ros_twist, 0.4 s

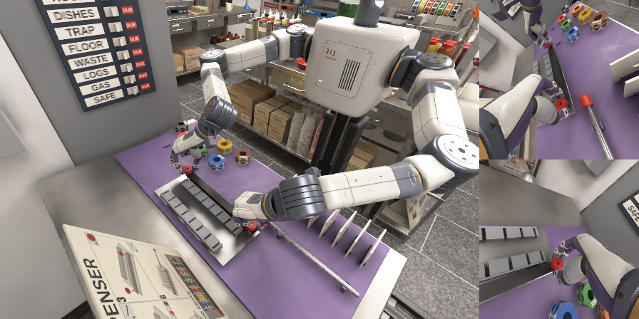R 652 -169 59, 1 0 -100, 71 -70 1, 20, tips 10 30 124, 26 62 125, 7 67 126, -10 43 56, -22 42 51. L 651 109 59, -1 0 -100, -12 99 0, 20, tips 21 -29 124, 24 -64 126, 5 -63 125, -10 -43 56, -22 -41 51. Base. Camera 930 323 568, -55 -53 -65, -71 70 4

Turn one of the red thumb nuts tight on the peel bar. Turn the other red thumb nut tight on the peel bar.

right_twist: {linear: {x: 0.000, y: 0.000, z: 0.000}, angular: {x: 0.00, y: 0.00, z: 0.00}}
right_gripper: {position: 0.043}
right_thumb: {thumb_x: 0.004, thumb_y: -0.044, thumb_z: 0.003}
right_index: {index_x: 0.002, index_y: 0.041, index_z: 0.002}
right_middle: {middle_x: 0.000, middle_y: 0.031, middle_z: 0.003}
right_ring: {ring_x: 0.000, ring_y: -0.005, ring_z: 0.010}
right_little: {little_x: 0.000, little_y: -0.004, little_z: 0.004}
left_twist: {linear: {x: 0.000, y: 0.000, z: 0.000}, angular: {x: 0.00, y: 0.00, z: 0.00}}
left_gripper: {position: 0.041}
left_thumb: {thumb_x: -0.005, thumb_y: 0.041, thumb_z: 0.003}
left_index: {index_x: 0.001, index_y: -0.032, index_z: 0.002}
left_middle: {middle_x: 0.001, middle_y: -0.035, middle_z: 0.002}
left_ring: {ring_x: 0.001, ring_y: 0.006, ring_z: 0.012}
left_little: {little_x: 0.000, little_y: 0.005, little_z: 0.009}
cmd_vel: {linear: {x: 0.000, y: 0.000}, angular: {z: 0.000}}
